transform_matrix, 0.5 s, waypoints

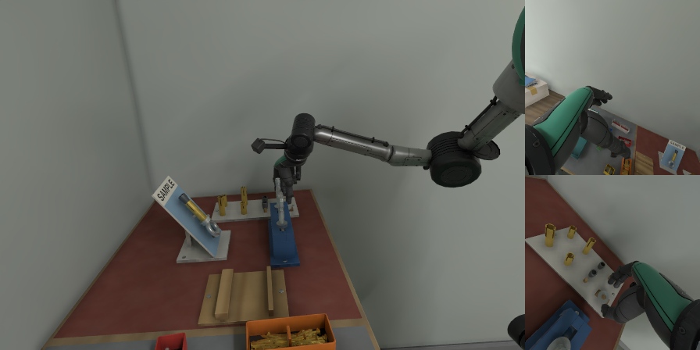R 437 -549 56, 1 0 -100, 19 -98 0, 42, tips 15 19 124, 23 75 125, 6 76 125, -10 40 67, -21 39 60. L 393 118 569, 49 -63 -60, -82 -56 -8, 96, tips 15 12 123, 21 -106 124, 4 -106 125, -13 -107 122, -28 -104 102. Base. Camera 532 255 398, -4 -94 -33, -100 7 -7
right matrix: 0.982 0.190 0.006 0.437 0.190 -0.982 -0.003 -0.549 0.005 0.004 -1.000 0.056; gripper: 0.042; thumb: 0.015 0.019 0.124; index: 0.023 0.075 0.125; middle: 0.006 0.076 0.125; ring: -0.010 0.040 0.067; little: -0.021 0.039 0.060
left matrix: 0.285 -0.823 0.492 0.393 -0.535 -0.562 -0.631 0.118 0.796 -0.083 -0.600 0.569; gripper: 0.096; thumb: 0.015 0.012 0.123; index: 0.021 -0.106 0.124; middle: 0.004 -0.106 0.125; ring: -0.013 -0.107 0.122; little: -0.028 -0.104 0.102
base: 0.000 0.000 0.000

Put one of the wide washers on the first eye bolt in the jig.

right matrix: 0.982 0.189 0.020 0.437 0.190 -0.982 -0.010 -0.551 0.017 0.014 -1.000 0.038; thumb: 0.015 0.018 0.124
left matrix: 0.284 -0.822 0.493 0.394 -0.534 -0.563 -0.631 0.118 0.797 -0.084 -0.599 0.569
